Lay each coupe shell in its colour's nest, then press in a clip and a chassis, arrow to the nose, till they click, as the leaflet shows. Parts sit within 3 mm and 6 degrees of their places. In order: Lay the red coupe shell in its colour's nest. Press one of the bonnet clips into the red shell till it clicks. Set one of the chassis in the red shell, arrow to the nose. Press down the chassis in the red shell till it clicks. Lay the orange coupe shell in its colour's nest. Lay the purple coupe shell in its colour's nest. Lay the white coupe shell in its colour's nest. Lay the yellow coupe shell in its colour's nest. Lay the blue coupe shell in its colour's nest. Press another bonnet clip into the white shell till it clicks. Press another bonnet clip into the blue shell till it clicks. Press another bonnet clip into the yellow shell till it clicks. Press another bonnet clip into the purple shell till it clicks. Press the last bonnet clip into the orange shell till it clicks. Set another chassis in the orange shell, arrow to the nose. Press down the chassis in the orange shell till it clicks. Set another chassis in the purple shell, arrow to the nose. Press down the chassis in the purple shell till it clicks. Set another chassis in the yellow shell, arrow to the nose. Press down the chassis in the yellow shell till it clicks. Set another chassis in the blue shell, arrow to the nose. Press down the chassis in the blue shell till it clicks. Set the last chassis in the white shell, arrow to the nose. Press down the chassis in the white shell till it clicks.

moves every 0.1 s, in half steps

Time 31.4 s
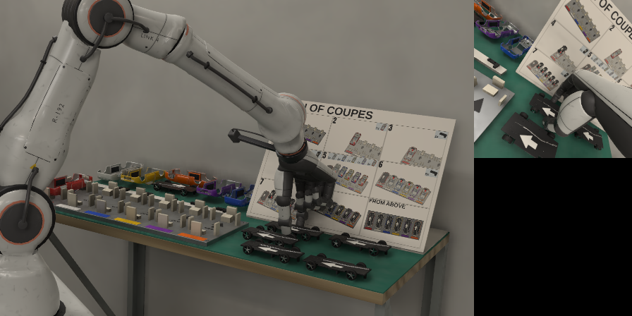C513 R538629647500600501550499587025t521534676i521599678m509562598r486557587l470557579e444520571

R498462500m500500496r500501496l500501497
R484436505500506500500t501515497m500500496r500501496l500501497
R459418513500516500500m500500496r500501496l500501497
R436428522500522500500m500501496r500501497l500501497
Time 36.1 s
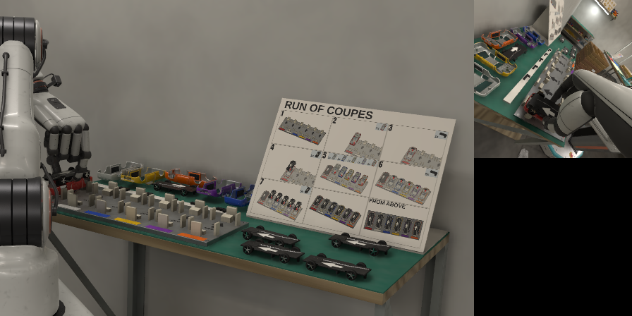C513 R403618699501600499586498450026t521534676i522599678m509564589r486560580l469559573e397536613

hold
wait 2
Rt501508499i501493499
Rt500499500i500499500
Ri500501500
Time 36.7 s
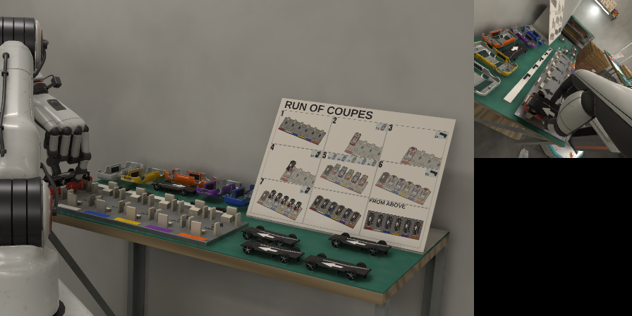C513 R403619699501600499586498450027t521533677i522600678m509564589r486560580l469559573e397536613

Rt500499500i500502500
Rt500499500i500502500
Rt500498500i500502500
hold
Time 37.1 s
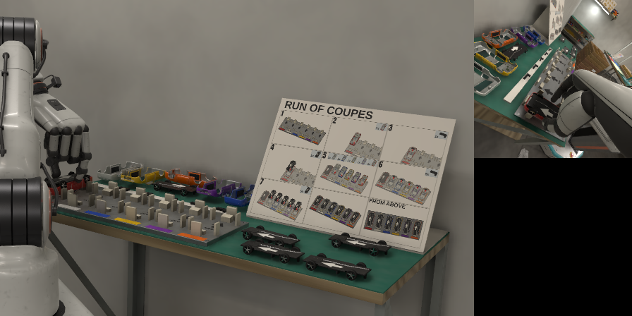C513 R403619699501600499586498450030t521532677i522602678m509564589r486560580l469559573e397536613

Rm500498506r500498505l501498505
R500492498t500499500m500497510l500498504
R500478500502500502500m500498511r501496506l501496505
R490472505505500508500m500500509r500499508l501498506
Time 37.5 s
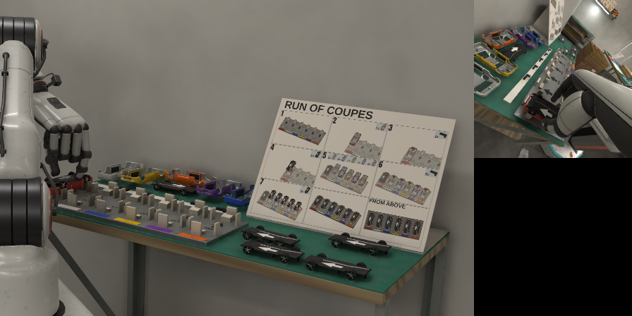C513 R403617699501600500586499450030t521530677i522603678m509561599r486557585l469556577e398536613

R473476512511500517500m500500503
R469486516511500519500m500500503r500501505l500501504
R473496514509500515500m500501502r500500503l500500502
R483504509505500508500l500500502
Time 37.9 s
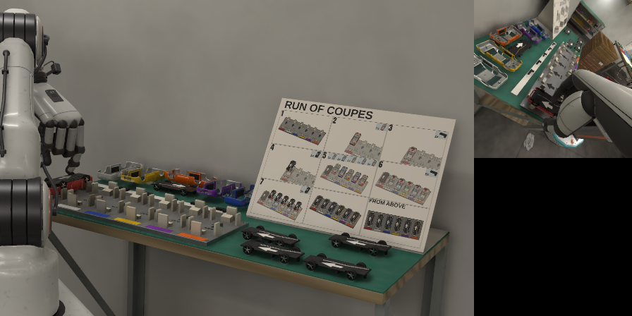C513 R396614703490599506586512450031t521530677i522603678m509561604r486557593l469556583e398534611

hold
Rm500500501
hold
hold
